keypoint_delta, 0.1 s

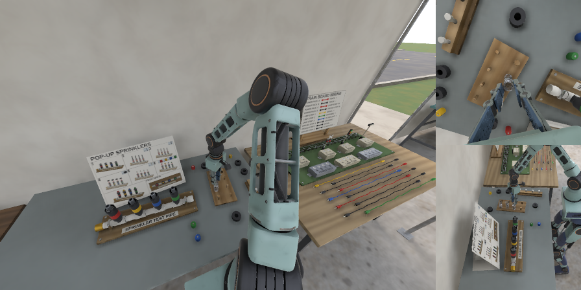R -9 649 508, 0 100 0, -54 0 -84, 27. Base. Camera 754, 0 62 78, 100 0 0

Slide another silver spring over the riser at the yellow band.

R500496500497501495503501505 B500500500
